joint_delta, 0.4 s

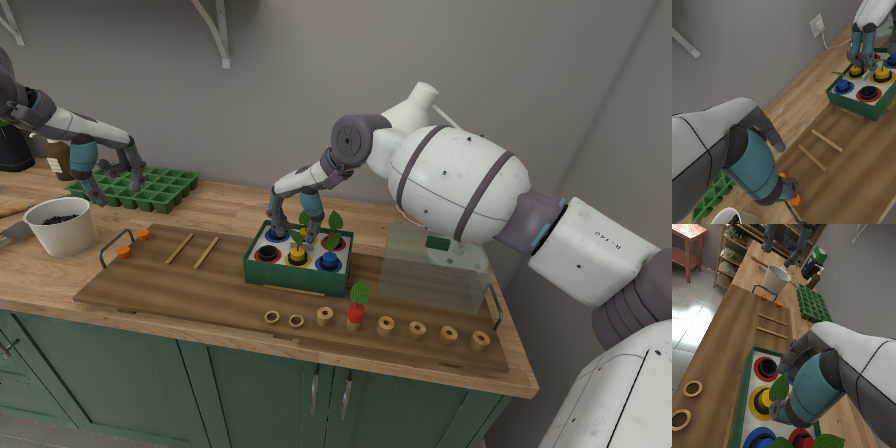R joints 132 46 -90 103 108 -60 -15, 719 -68 1082, 0 -1 -100, 34 94 -1, 44, tips 21 26 153, 33 90 155, 9 90 155. L joints 147 69 -95 117 89 -70 31, 675 278 1152, 0 0 -100, -94 35 0, 28, tips 22 -25 153, 22 -91 155, 9 -54 93. Torso joints 382. Base. Camera 171 -193 1488, 82 6 -56, 13 -99 8

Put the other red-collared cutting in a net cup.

R565542501533496468604501t500499500i500500500m500500500 L498499498502497502503501t500500500i500500500m500500500 T503 B500500500
